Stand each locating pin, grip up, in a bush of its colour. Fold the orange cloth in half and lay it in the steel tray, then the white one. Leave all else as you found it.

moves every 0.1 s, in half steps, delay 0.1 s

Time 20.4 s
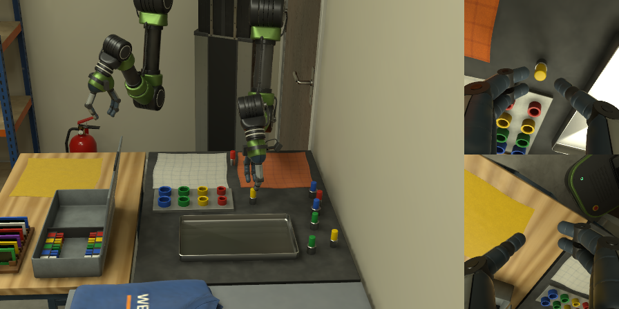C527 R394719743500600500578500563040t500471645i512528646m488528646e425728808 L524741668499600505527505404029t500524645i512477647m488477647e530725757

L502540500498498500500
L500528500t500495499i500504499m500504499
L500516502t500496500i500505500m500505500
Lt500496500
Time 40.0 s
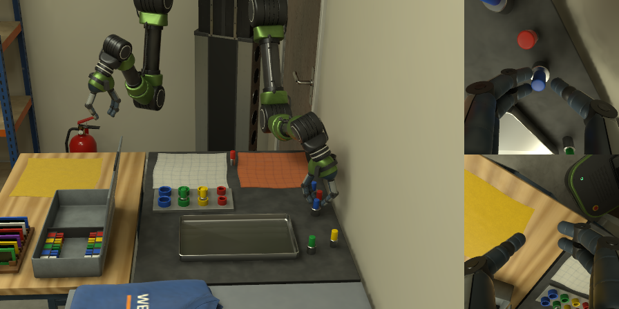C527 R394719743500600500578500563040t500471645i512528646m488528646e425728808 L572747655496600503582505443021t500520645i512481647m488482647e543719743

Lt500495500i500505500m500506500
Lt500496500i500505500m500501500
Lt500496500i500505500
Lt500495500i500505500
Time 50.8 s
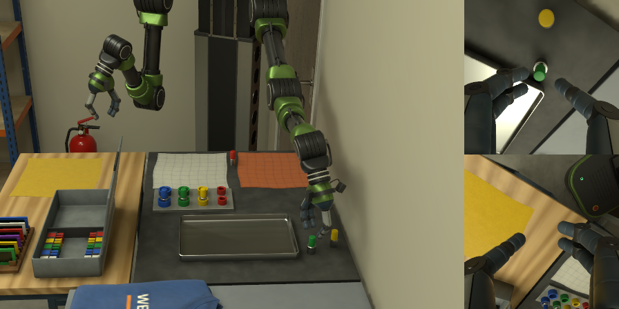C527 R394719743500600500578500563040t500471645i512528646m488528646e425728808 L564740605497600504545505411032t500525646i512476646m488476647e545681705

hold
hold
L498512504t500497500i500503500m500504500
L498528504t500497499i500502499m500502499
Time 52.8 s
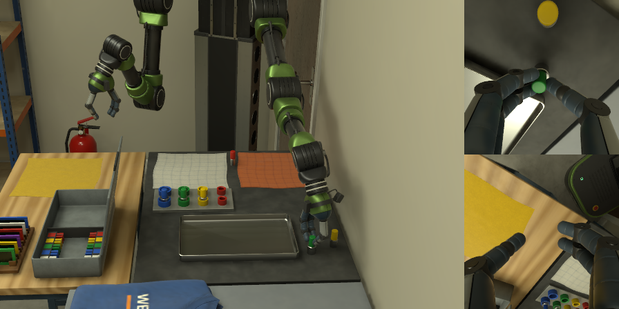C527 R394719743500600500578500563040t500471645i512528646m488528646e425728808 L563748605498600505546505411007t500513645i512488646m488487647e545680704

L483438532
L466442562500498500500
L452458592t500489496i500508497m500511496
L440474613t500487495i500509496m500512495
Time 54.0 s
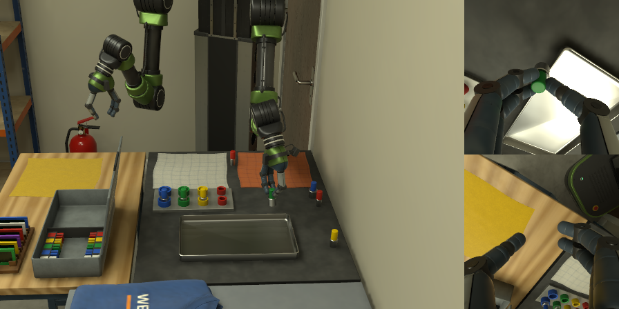C527 R394719743500600500578500563040t500471645i512528646m488528646e425728808 L533736654498600504549504413007t500512645i512488646m488487647e531720744

L382496581502496502500
L375496570
L370496560
L364496549502498500500
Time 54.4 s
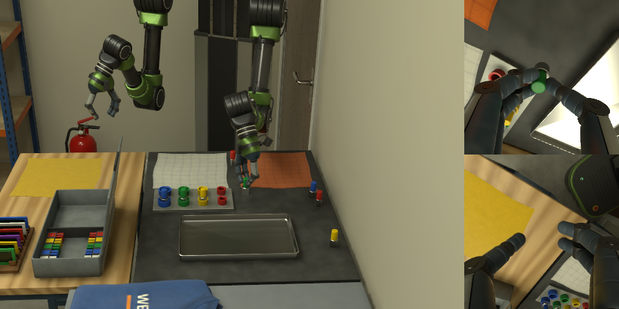C527 R394719743500600500578500563040t500471645i512528646m488528646e425728808 L515736665498600504550504413007t500512645i512488646m488487647e526722750

L362496541
L361496535500496500500
L363496533
L365496531
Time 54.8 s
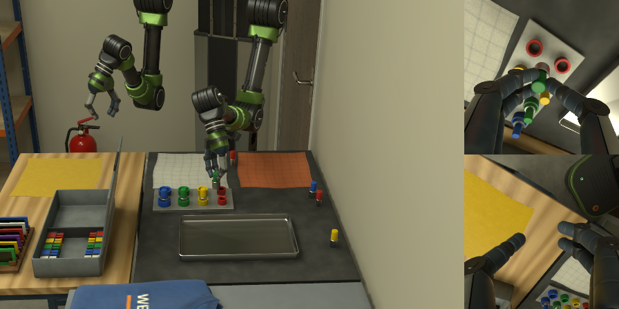C527 R394719743500600500578500563040t500471645i512528646m488528646e425728808 L491736672498600504551504414007t500512645i512488646m488487647e518722752

L374500528500498502500
L402512523
L435522515
L469518509
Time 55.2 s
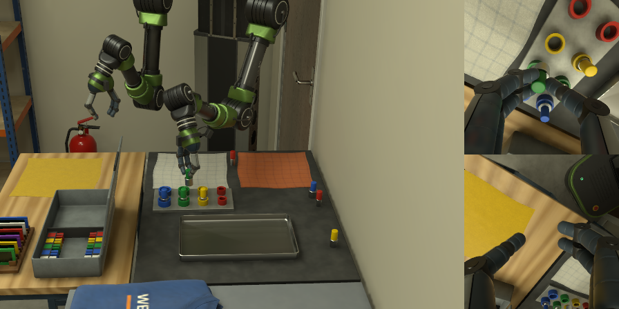C527 R394719743500600500578500563040t500471645i512528646m488528646e425728808 L471737676498600504552504415007t500512645i512488646m488487647e509720751

hold
L498500502t500487495m500514494
hold
hold
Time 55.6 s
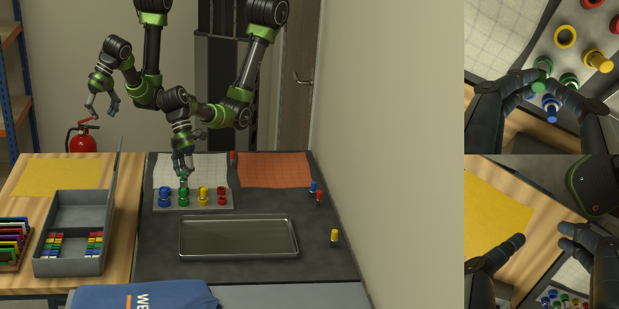C527 R394719743500600500578500563040t500471645i512528646m488528646e425728808 L468739677498600504552505415007t500512645i512489646m488488647e508719752

hold
hold
L504500500
hold
hold
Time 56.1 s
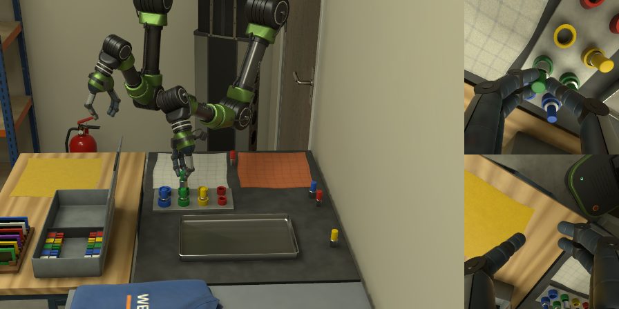C527 R394719743500600500578500563040t500471645i512528646m488528646e425728808 L468739676497600504552505415007t500512645i512488646m488488647e508719752

hold
L502498502
L502500502
L502504500
L502508500
L502510500
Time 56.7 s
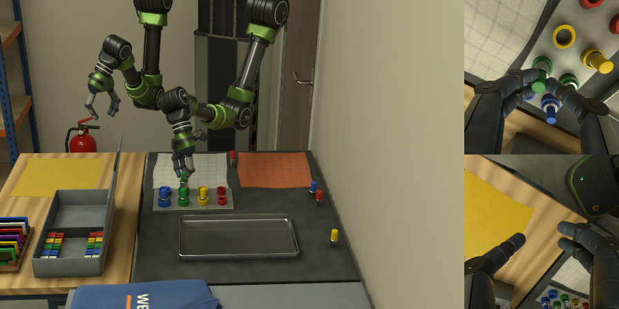C527 R394719743500600500578500563040t500471645i512528646m488528646e425728808 L469740676497600504552505415007t500512645i512488646m488488647e508719752

L502510502
L502512502
L502512502
L502512502
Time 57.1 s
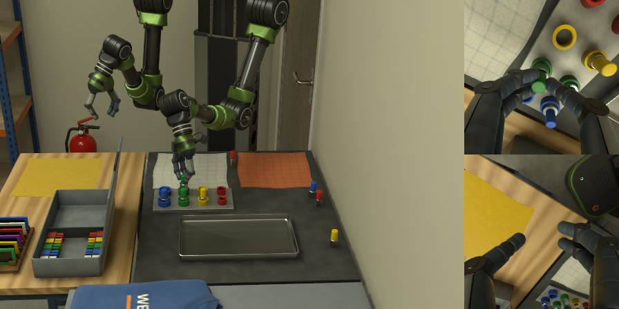C527 R394719743500600500578500563040t500471645i512528646m488528646e425728808 L469742676497600504552505415007t500512645i512489646m488488647e508720752

L500510502
L500510502
L500510502
L502510502
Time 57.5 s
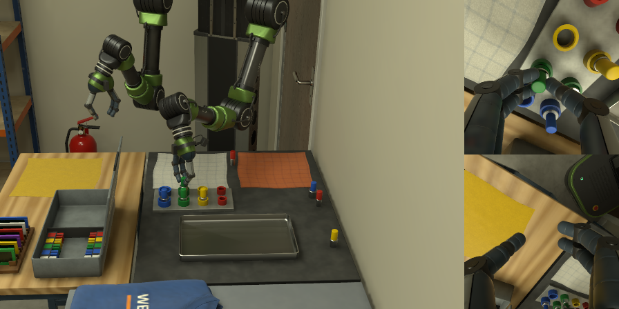C527 R394719743500600500578500563040t500471645i512528646m488528646e425728808 L469744676497600504552505415007t500512645i512489646m488488647e509720753

L502508502
hold
hold
Lt500492497i500507498m500509497
Lt500498499i500502499m500502499
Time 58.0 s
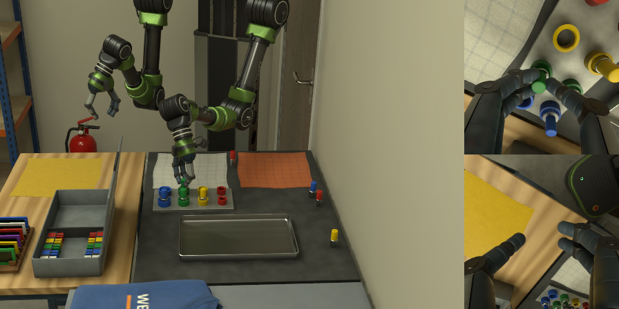C527 R394719743500600500578500563040t500471645i512528646m488528646e425728808 L469745676497600504552505415008t500513645i512488646m488487647e509720753

Lt500501500i500499500m500499500
Lt500502500i500497500m500498500
Lt500503500i500496500m500497500
Lt500505500i500494500m500494500
Lt500509500i500491500m500491499
Lt500507500i500494500m500493499
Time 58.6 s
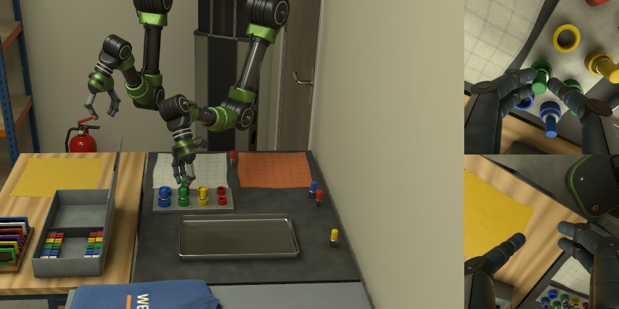C527 R394719743500600500578500563040t500471645i512528646m488528646e425728808 L469746676497600504552505415017t500517645i512483646m488483647e509721753

Lm500496500
Lm500499500
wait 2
L500496502
hold
L500492500
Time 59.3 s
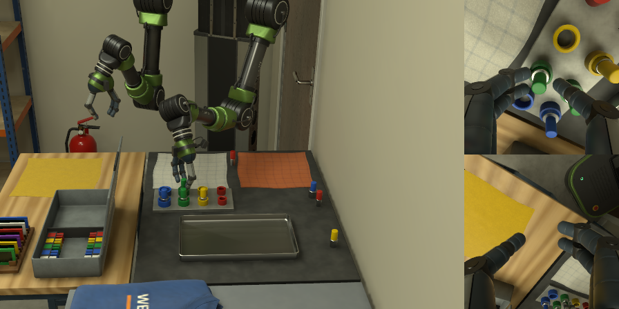C527 R394719743500600500578500563040t500471645i512528646m488528646e425728808 L469745676497600504552505415028t500523645i512479646m488477646e509721753

L502488500
L504478500t500502500i500497500m500499500
L510460501500498500500
L526450499500496500500
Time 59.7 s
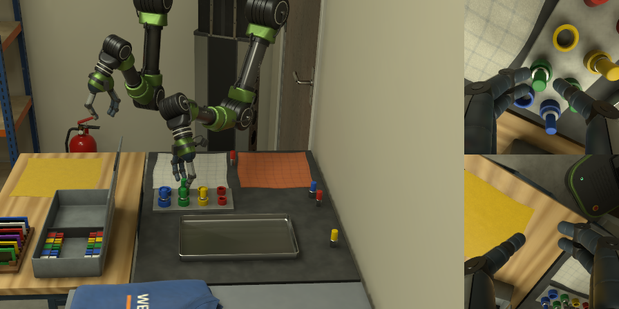C527 R394719743500600500578500563040t500471645i512528646m488528646e425728808 L469744676497600504552505415028t500523645i512478646m488477646e509720753

L564458497502490500500m500499500
L600474495502486500500
L624490493500484500500
L632496492500484500500
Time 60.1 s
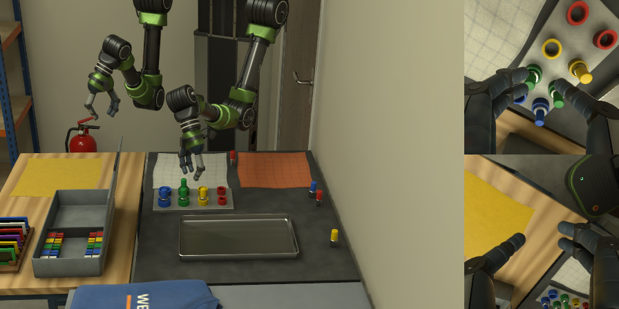C527 R394719743500600500578500563040t500471645i512528646m488528646e425728808 L480737675497600505557505418032t500525645i512476646m488476646e513721752

L634500492500482500500
L632498492500482500500
L632498494500482498500
L632498494500482498500
